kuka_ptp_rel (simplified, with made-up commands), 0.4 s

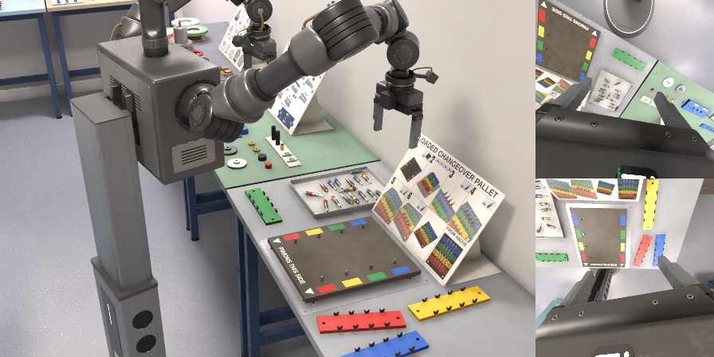R joints -26 135 29 107 -72 36 134, 453 -444 462, 0 0 -100, 0 -100 0, 110. L joints 145 6 -115 118 -46 40 -154, 385 47 470, 0 0 -100, 0 100 0, 110. Torso joints 931. Base. Camera -553 -1407 1107, 48 73 -49, 83 -56 -1

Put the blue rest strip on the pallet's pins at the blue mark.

R: PTP_REL {A1 0.03, A2 0.01, A3 0.00, A4 0.08, A5 -0.02, A6 -0.02, A7 0.05}
L: PTP_REL {A1 -0.04, A2 0.12, A3 -0.06, A4 0.09, A5 0.01, A6 -0.08, A7 -0.06}
SET_base({forward 0.0, left 0.0, turn_left -8.27})
